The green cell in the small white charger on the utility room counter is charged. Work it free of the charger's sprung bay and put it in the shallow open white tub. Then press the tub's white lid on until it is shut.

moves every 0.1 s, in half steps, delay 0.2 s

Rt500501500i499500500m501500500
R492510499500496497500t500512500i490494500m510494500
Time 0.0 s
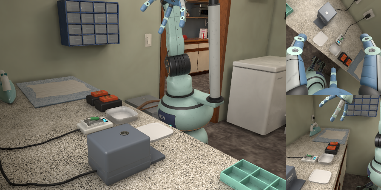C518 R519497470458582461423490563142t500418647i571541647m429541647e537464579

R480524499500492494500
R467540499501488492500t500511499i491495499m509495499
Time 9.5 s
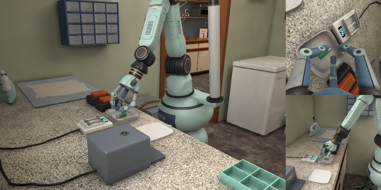C518 R476582480456580459413473542038t500473646i523513646m477513646e532467556

R507464468493466501500t500494500i506503500m495503500
R514474470497464500500t500488500i511506500m489506500
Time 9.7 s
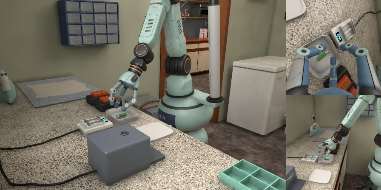C518 R476579478459578454410474536042t500470646i525515646m475514646e533466558

R522482470500462497500t500495500i505503500m495503500
R529490472506460495500t500487500i512507500m488507500
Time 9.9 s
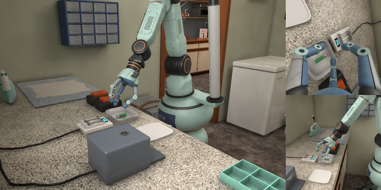C518 R477575474465577447407474525053t500465646i530517646m470517647e533466559

R533498474510458496500t500495500i505503500m495503500
R533500474512458495500t500486500i513507500m487508500
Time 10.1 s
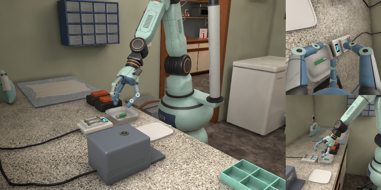C518 R480574471474578443404475510063t500460646i534520647m466519647e533466558

R535500473515456495500t500496500i505503500m495503500
R536502474517456498500t500485500i513508500m487508500
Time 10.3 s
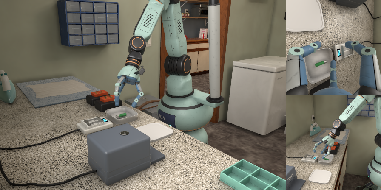C518 R484574468484581444403476494075t500454646i539523647m461522647e532466557

R537502473518456500500t500495500i505503500m496503500
R536502471520454501500t500485500i513508500m487508500
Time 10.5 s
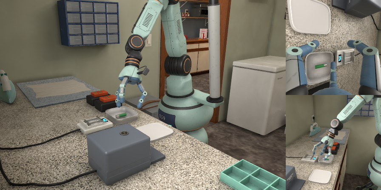C518 R488574466494585447405478476087t500449647i545526647m455526647e530467554

R535502473521454503500t500495500i505502500m495503500
R536500471524454506500t500485500i513507500m486508500
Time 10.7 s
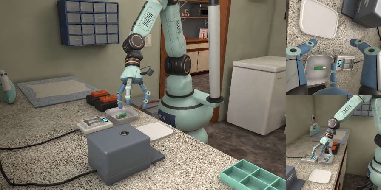C518 R493574463501588453411480459099t500442647i550529647m450529647e529468551

R539500472526456509500t500496500i503502500m497502500
R538506470526458512500t500487499i512507499m488507499
